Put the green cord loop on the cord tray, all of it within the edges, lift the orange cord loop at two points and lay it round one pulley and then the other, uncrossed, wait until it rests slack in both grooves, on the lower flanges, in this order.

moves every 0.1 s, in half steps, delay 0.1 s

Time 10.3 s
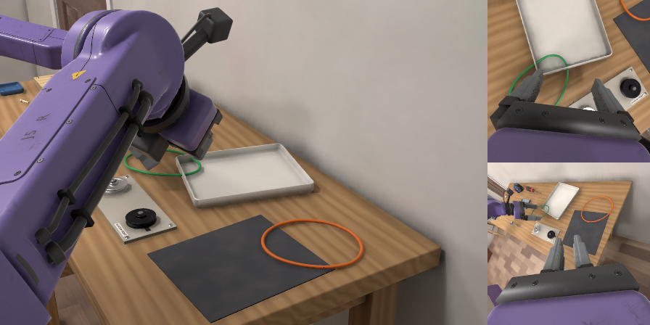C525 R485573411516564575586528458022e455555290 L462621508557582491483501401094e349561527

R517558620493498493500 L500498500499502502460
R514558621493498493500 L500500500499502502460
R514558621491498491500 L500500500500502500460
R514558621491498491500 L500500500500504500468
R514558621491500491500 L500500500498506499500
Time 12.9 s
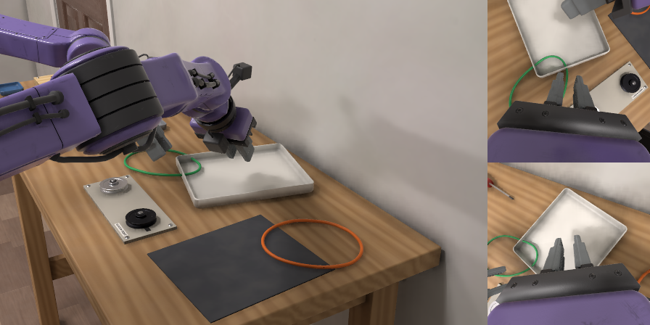C525 R498619504528577558590500457022e466554394 L462621508556582485475500403022e349561527

R502548501 L499536502
R500550500 L499540502500496500500
R500542500 L500536500
R500530500 L498528499
R500520500 L498520499
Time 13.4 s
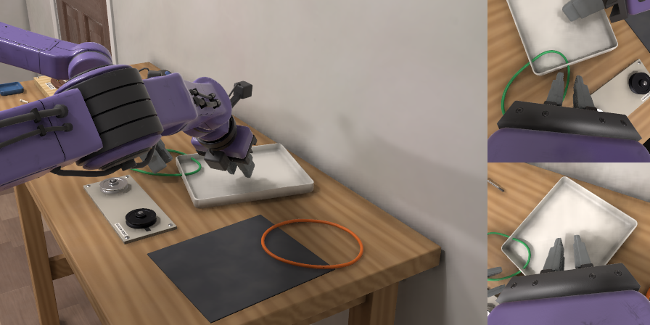C525 R498627505528577558590500457022e465559395 L462627508556582486476500403022e350563527

R501512498
L500506500
hold
hold
L500500500500500500478
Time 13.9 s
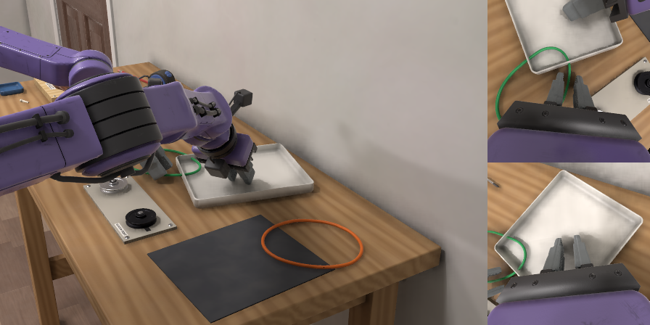C525 R498631505528577558590500457022e465561395 L462630508556582486477500403022e350564527

hold
hold
hold
hold
L501498498
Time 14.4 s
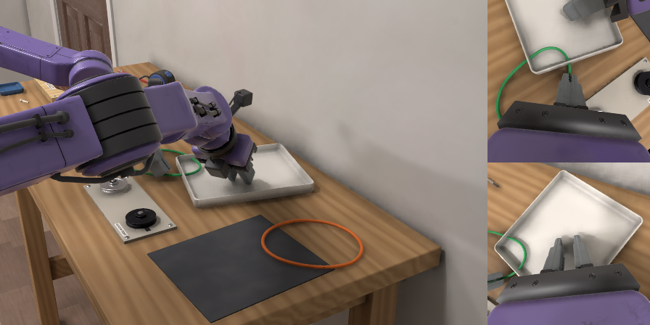C525 R498631505528577558590500457022e465561395 L462631508556582486477500403003e351564527

L501496498
L504490498
L506484499
L511476498
L514470498
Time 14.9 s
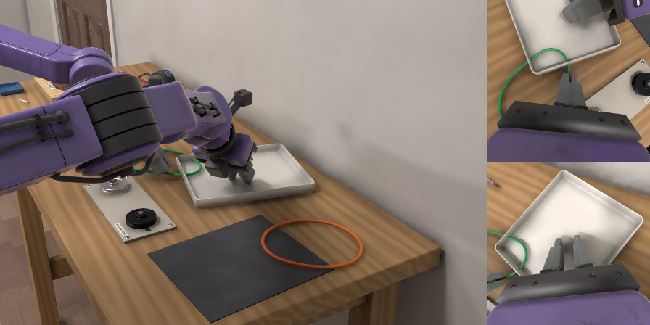C525 R498631505528577558590500457022e465561395 L462629508556582486477500403003e351563527

L514468498
L511470498
L508472499
L507474497
L506476499
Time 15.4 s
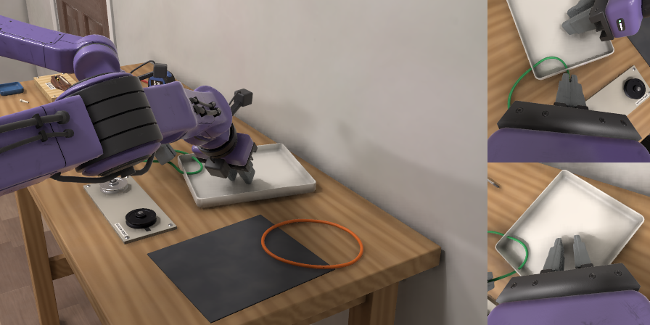C525 R498630505528577558590500457022e465561395 L465623508556582486477500403003e352562527

L507478497500500497500
L506478499
L506480499
L506484499
L504490498
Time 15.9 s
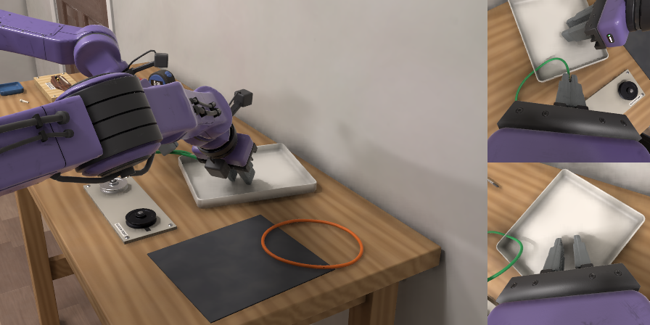C525 R498631505528577558590500457022e465561395 L466619508557581486477500403003e353560527

L503494500
hold
hold
hold
L500492503
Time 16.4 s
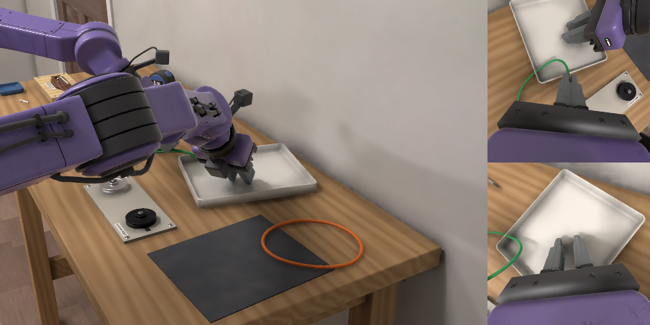C525 R498631505528577558590500457022e465561395 L466617508557581486477500403003e353560527

L503484507500498500500
R500500500 L503468512500494500500
R500502500 L506456516500492500500
L508446520500490500500
L509444521500492500500
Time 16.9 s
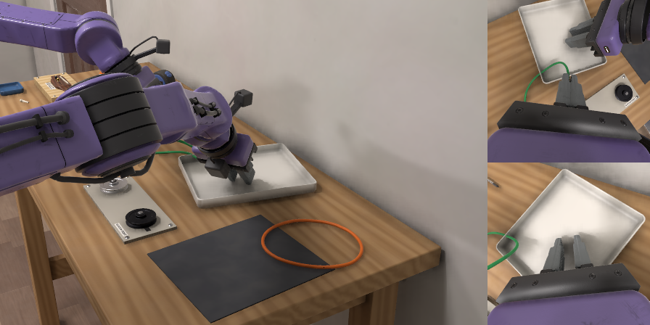C525 R498631505528577558590500457022e465561395 L467612510557581488480500402003e353558527

R498502499 L509448519500492500500
L507454515500494500500
L505460513500494500500
L502464511
R500502500 L503466510500496500500e500500500
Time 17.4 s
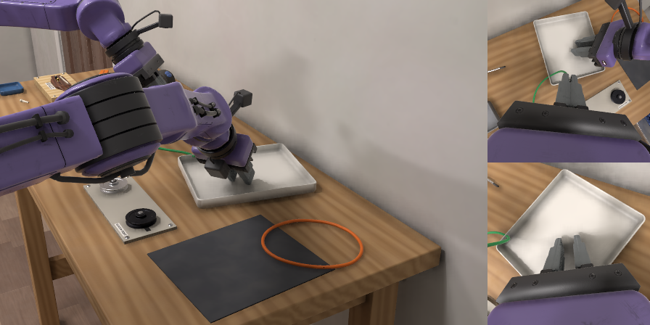C525 R498631505528576558590500457022e465561395 L469602514558581491485500401003e353555526

L503466510501496498500e500500500
L505464511500494497500e503498500
L505464511e501490498
L507462510500496500500
L510462507500496500500
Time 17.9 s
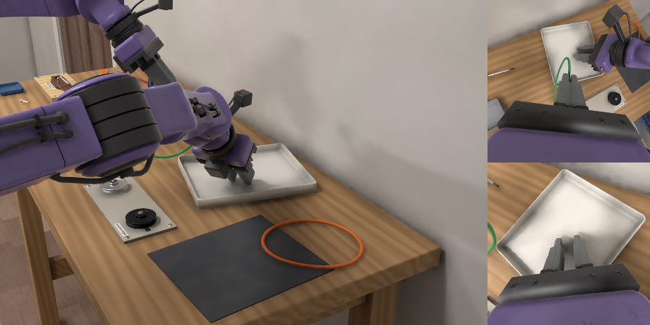C525 R498631505528576558590500457022e465561395 L469594516559581493488500401003e353554526

L511458505500496500500
L514456505500496500500
L513458507500496500500
L511460505
L509468504
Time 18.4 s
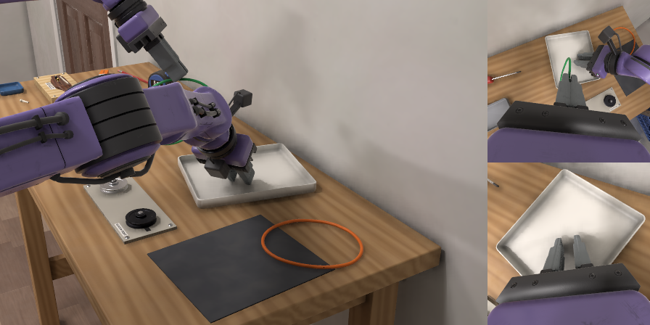C525 R498631505528576558590500457022e465561395 L471587517559581494491500400003e356551525

L508476503500498500500
hold
hold
hold
hold
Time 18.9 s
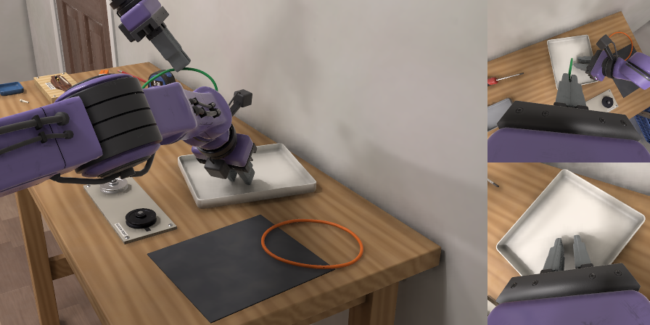C525 R498631505528576558590500457022e465561395 L473582518559581495492500400003e357549525

hold
hold
hold
hold
hold
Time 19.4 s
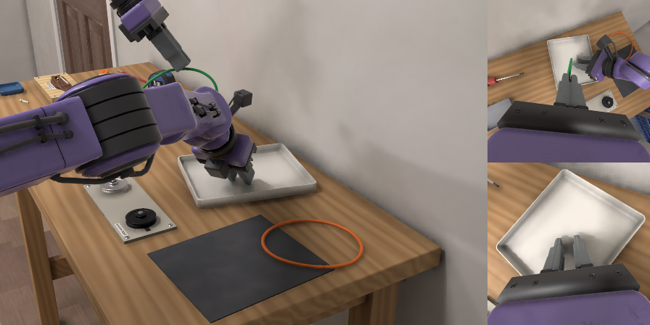C525 R498631505528577558590500457022e465561395 L473582518559581495492500400003e357549525

hold
hold
hold
hold
hold
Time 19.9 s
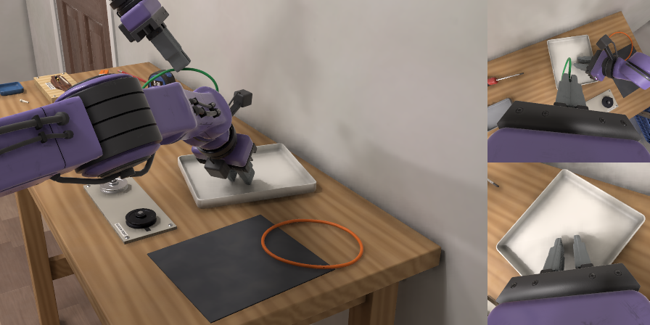C525 R498631505528577558590500457022e465561395 L473582518559581495492500400003e357549525

hold
hold
R500488497
R499474494 L503500500
R504450484500502500500 L517500500
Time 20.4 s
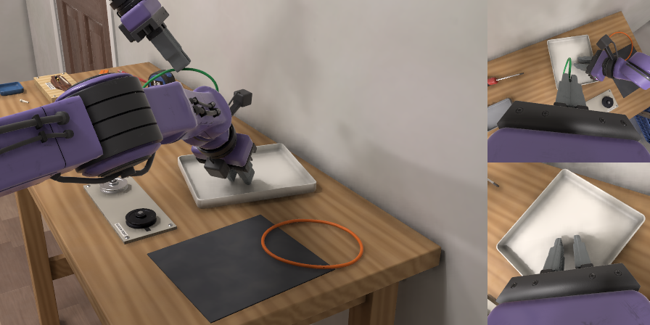C525 R498631504528577558590500457022e465561395 L473582518559581495492500400003e357549525

R512438467500506500500 L538498502500498497500
R530436441499514502500 L573498505501494496500
R545448417499522502500e528426441 L603500507501492496500
R559466397498530503500 L622502509502490494500
R567482386498534503500 L625510508500490493500
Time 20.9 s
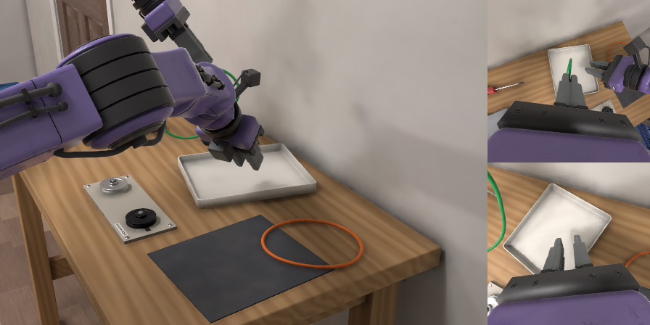C525 R503618494533577555586500449022e470550387 L485582519560580496495499400003e367548523

R572494379496536502500 L606528507
R573502378497536500500 L578552502501494496500
R576508377497536500500 L545570488
R576510377499536502500 L519580470
R576512377499536502500 L505580445
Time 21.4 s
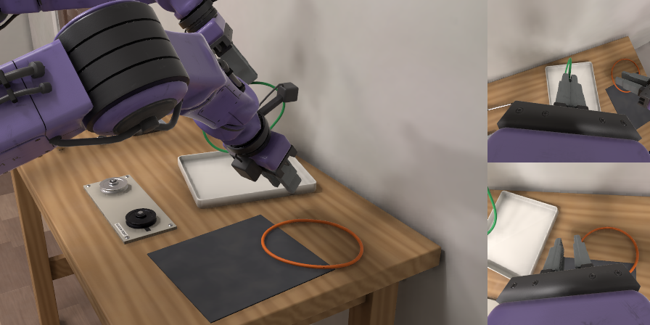C525 R517617472543578546572500431022e475540372 L503589519562578499499499400003e385551516

R574512376498534503500 L499574426
R571510381499534502500 L499574416
R568510389499532502500e507490449 L499576416499500502500
R555508409497526500500 L498586424
R539506435497518500500 L498588437
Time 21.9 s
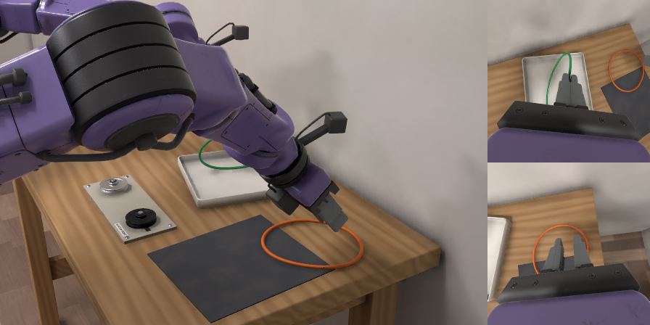C525 R532620446552578534553501415022e478537359 L504606505562578500500500400003e387556516

R521504464 L499592453e515542493
R510502483500506500500 L499584467
L500574480
L499562487
L499546494
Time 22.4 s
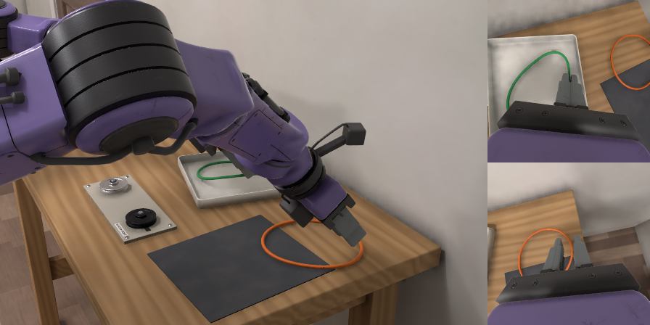C525 R538620438555579528546500411022e478536355 L504625495562579499499499400003e390563515

L500532497500500500510
hold
hold
L498502499
hold
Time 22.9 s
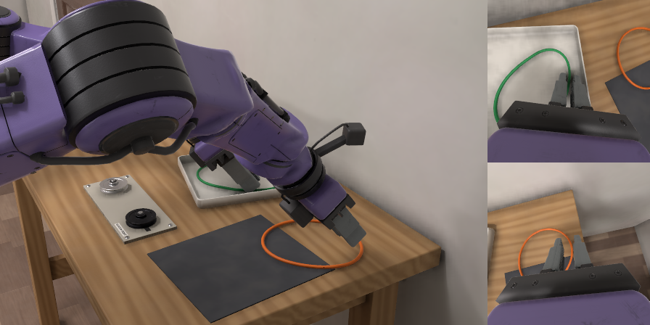C525 R538620438555579528546500411022e478536355 L504630494562579499500499400013e391566514

hold
hold
hold
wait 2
L500488500
R502500501 L500476500
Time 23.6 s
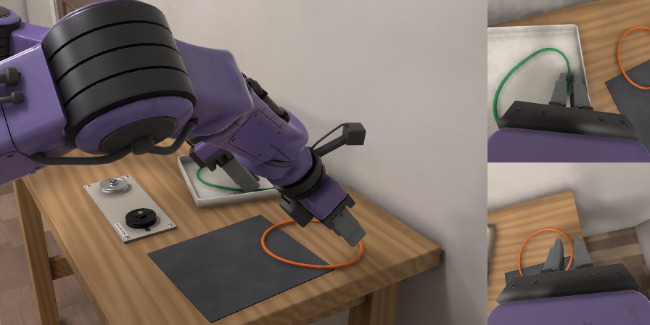C525 R538620438555579528546500411022e478536355 L504631494562579499499499400013e391566514

L501454498500498500500
R503500500 L504440495500496500509
L511436481500490500500
L518444464500482500500
R500500500 L530460445501472498500
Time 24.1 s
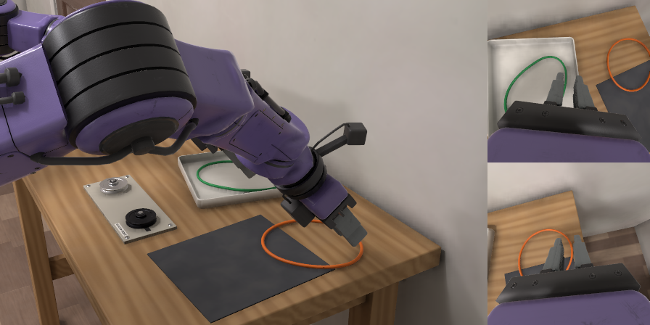C525 R538620438555579528546500411022e478537355 L505620493562579501503499400022e391562514

L537474431501464498500
L540492423501458498500
L541502419501456498500
L540514420501458498500
L536518425501460498500
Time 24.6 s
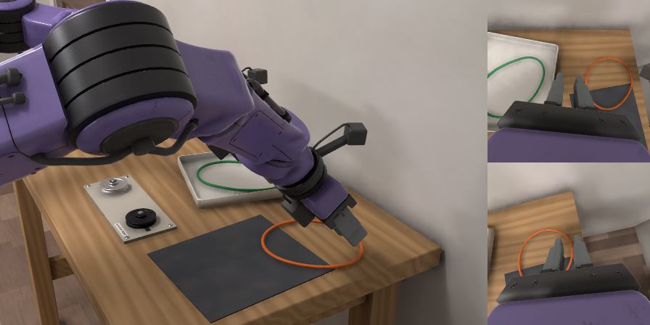C525 R538620438555579528546500411022e478537355 L512617478560578518530499405022e403557503

L529520439501468498500
L520514455501478498500
L510508475500488500500
L504504488500494500500
L501502498
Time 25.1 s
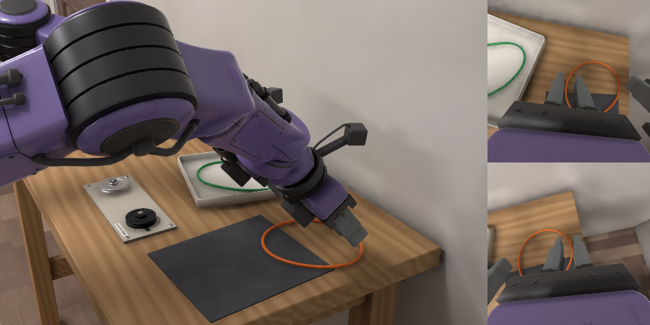C525 R538620438555579528546500411022e478537355 L517620467556578529547500412022e413558488

hold
hold
hold
R501510498 L500510500
R501524498 L501522498
R504540498 L502540497
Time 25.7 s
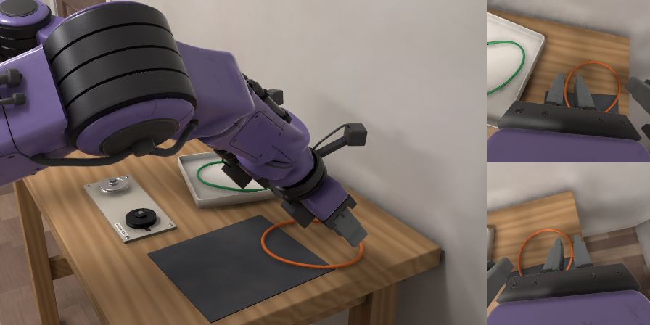C525 R538621438555579528546500411022e478537355 L518621467555578530548499412022e414559487

R504552498500502500500 L504552498
R504550498 L504552498
R501542498 L501540498
R500526500 L500526500
R498514499 L498514499
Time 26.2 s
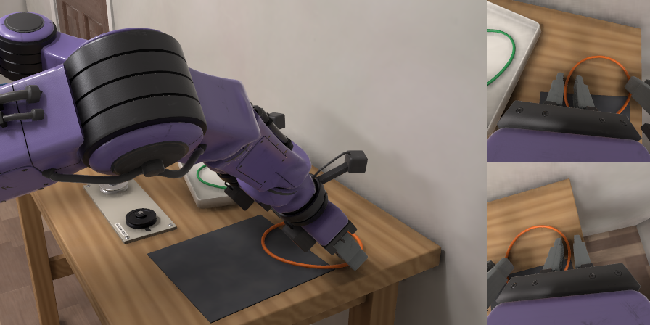C525 R539630438555579528545500411022e480542357 L518630467555578530548500412022e415564485

hold
L500502500
L500502500
R500502500500500500478 L500502500500500500478
hold
hold
